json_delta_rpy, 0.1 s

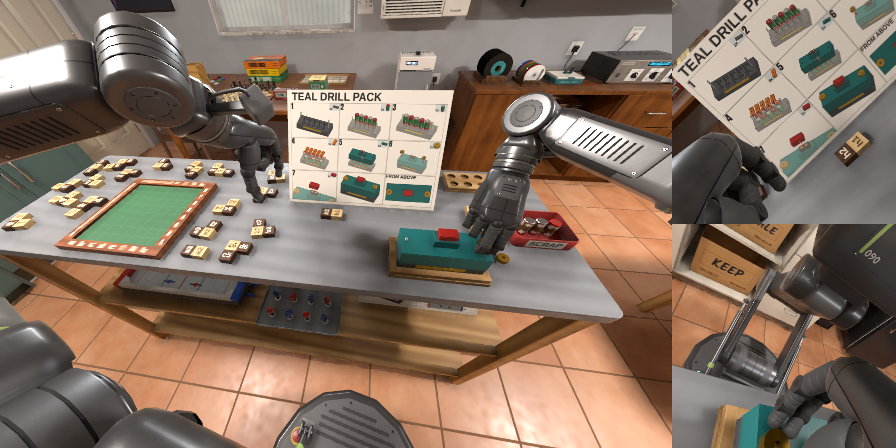R 490 -158 57, 0 0 -100, -98 19 0, 22, tips 15 28 125, 24 65 125, 6 65 125, -10 40 66, -22 39 59. L 421 262 171, 0 0 -100, -100 0 0, 39, tips 15 -9 124, 15 -83 125, 7 -43 74, -10 -40 66, -22 -39 60. Base. Head 18 40. Camera 134 27 418, 64 24 -73, 31 -95 -4

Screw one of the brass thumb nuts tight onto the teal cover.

{"right": {"position": {"x": -0.4, "y": 0.3, "z": -0.3}, "rotation": {"roll": 0.1, "pitch": -0.2, "yaw": -1.6}, "grip": 0.20, "thumb": {"thumb_x": -0.1, "thumb_y": -2.3, "thumb_z": 0.1}, "index": {"index_x": 0.0, "index_y": -1.0, "index_z": 0.0}, "middle": {"middle_x": 0.0, "middle_y": -1.2, "middle_z": 0.0}}, "left": {"grip": 0.41}}
